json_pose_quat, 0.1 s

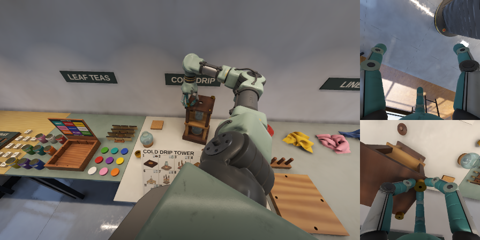R 360 -612 337, 0 0 -100, 97 26 0, 22, tips 0 -19 146, 17 9 147, -16 9 146. L 95 538 451, 0 0 -100, 0 -100 0, 142, tips 0 82 147, 71 -41 147, -71 -41 147. Base. Head -57 43. Camera 70 -71 776, 40 -61 -69, -84 -55 0
{"right": {"position": [0.360, -0.612, 0.337], "rotation": [0.001, -0.610, -0.792, 0.000], "gripper": 0.022, "thumb": [0.000, -0.019, 0.146], "index": [0.017, 0.009, 0.147], "middle": [-0.016, 0.009, 0.146]}, "left": {"position": [0.095, 0.538, 0.451], "rotation": [0.001, -1.000, 0.000, 0.001], "gripper": 0.142, "thumb": [0.000, 0.082, 0.147], "index": [0.071, -0.041, 0.147], "middle": [-0.071, -0.041, 0.147]}, "base": [0.000, 0.000, 0.000], "head": [-0.991, 0.755]}

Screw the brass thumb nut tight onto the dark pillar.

{"right": {"position": [0.360, -0.612, 0.338], "rotation": [0.001, -0.842, -0.540, 0.000], "gripper": 0.007, "thumb": [0.000, -0.010, 0.142], "index": [0.005, 0.003, 0.140], "middle": [-0.005, 0.004, 0.142]}}
